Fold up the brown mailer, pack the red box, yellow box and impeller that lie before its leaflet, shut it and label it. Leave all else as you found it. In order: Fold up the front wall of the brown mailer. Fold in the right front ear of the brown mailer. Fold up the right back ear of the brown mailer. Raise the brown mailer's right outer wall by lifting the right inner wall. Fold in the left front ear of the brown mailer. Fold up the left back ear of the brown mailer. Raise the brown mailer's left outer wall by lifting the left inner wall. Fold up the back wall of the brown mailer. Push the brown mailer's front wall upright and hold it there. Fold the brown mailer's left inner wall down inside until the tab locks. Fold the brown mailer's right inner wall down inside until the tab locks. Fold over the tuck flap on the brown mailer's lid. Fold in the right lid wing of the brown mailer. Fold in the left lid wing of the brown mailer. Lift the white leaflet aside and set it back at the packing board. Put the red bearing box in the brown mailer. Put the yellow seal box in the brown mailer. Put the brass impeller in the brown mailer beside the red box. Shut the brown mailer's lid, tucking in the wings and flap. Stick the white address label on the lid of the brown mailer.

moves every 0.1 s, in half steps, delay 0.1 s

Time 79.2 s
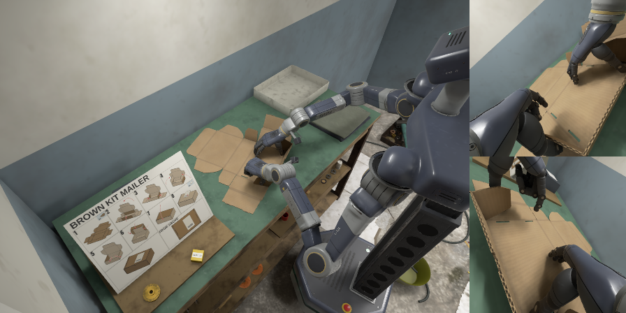C549 R539752476497600500400497491096t515485622i521607623m504607624r488608621l472606601e636693513 L520740439485597519560524424050t514499624i515410625m506457574r490460566l479461559e564720339

Rt500501500 L538498543t502496501
L543504534e501510526
Rm499507500 L539510523e507510518
L535514515t502499500e516512513
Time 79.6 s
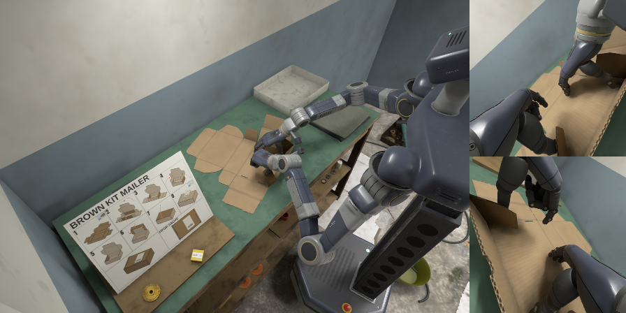C549 R539752476497600500400497491096t515486622i521607623m504607625r488608621l472606601e636694513 L528740448485597519560525424046t514495625i515410625m506457574r490460566l479461559e564722345

L534516509
L530516505
L518512503t502502499
Rm500502500 L502502500
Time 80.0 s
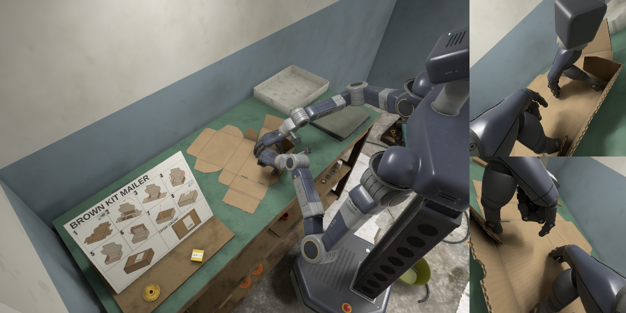C549 R539752476497600500400497491096t515485622i521607623m504612624r488608621l472606601e636694513 L535743450485597520560525424045t515494625i515410625m506457574r490460566l479461559e568725346

L484488503t502503499
Rt500502501m500499501 L468472507t501503500
Rm500498501 L472450503
Rm500497501 L484428495t500502500
